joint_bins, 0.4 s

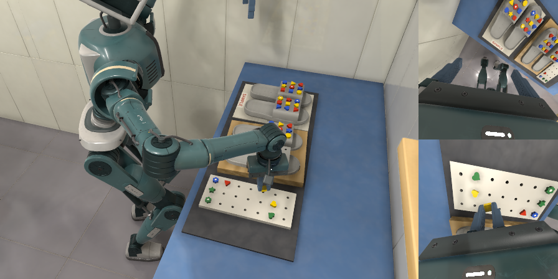R joints 109 69 -117 92 -84 80 -70, 455 -425 93, 0 1 -100, -100 -1 0, 15. L joints 141 23 -125 72 -44 97 -143, 485 168 383, 0 0 -100, 0 -100 0, 110. Torso joints 344. Base. Camera 242 -1096 971, 5 71 -70, 100 -9 -1

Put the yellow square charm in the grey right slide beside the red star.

127 93 139 123 138 134 189 25 128 128 128 128 128 128 128 255 128 128 128 128
